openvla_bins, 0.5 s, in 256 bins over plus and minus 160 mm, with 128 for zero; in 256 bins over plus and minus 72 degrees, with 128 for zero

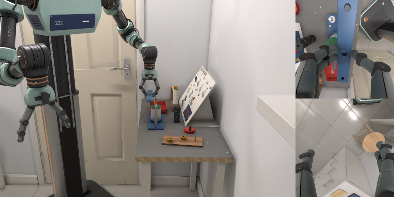R -328 99 843, 0 94 34, 71 -24 66, 126, tips 0 -75 146, 12 74 147, -12 74 147. L 11 -26 1504, 1 94 34, -100 0 2, 25, tips 0 21 144, 12 -21 146, -12 -22 146. Base. Camera 672, 0 -94 -34

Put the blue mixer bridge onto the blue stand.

128 128 128 128 128 128 255 128 128 128 128 128 128 128 128 128 133 125 138 128 128 128 22 128 128 128 128 128 128 128 128 128 128 128 128
